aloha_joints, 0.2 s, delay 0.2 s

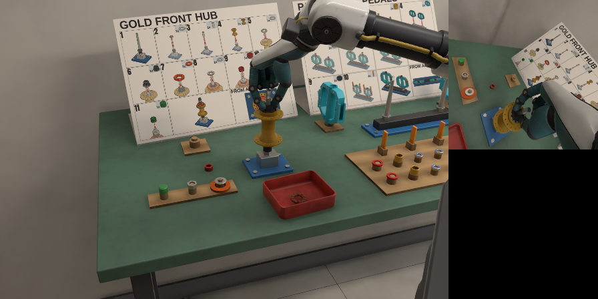R joints 1 48 111 35 -71 25, 455 -432 141, 0 0 -100, 99 -14 0, 0, tips 7 40 121, 30 54 123, 7 44 65, -10 41 58, -21 40 52. Torso joints 457. Base. Camera 164 245 458, 44 -75 -50, -87 -49 -4
[0.015, 0.846, 1.938, 0.615, -1.231, 0.432, 0.00, 0.007, 0.040, 0.121, 0.030, 0.054, 0.123, 0.007, 0.044, 0.065, -0.010, 0.041, 0.058, -0.021, 0.040, 0.052, 0.457, 0.000, 0.000, 0.000]

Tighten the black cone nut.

[0.105, 0.633, 1.928, 0.263, -1.464, 0.681, 0.00, 0.017, 0.056, 0.115, 0.020, 0.038, 0.114, 0.007, 0.045, 0.063, -0.011, 0.043, 0.056, -0.021, 0.042, 0.051, 0.457, 0.000, 0.000, 0.001]
